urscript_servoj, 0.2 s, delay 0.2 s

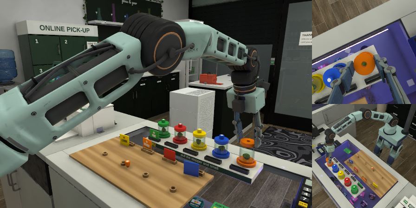R joints 18 57 20 47 -19 62 7, 764 -130 121, 29 -5 -96, -16 -99 1, 51. Torso joints 431. Base. Camera 53 -353 420, 72 65 -25, 67 -74 -1
servoj([0.3126, 0.9872, 0.3473, 0.8241, -0.3357, 1.0763, 0.1222])
rq_move(161)
set_torso([0.431])
set_base([0.000, 0.000, 0.0000])

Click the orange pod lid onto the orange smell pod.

servoj([0.3128, 1.0100, 0.3385, 0.8558, -0.3391, 1.0230, 0.1297])
rq_move(180)
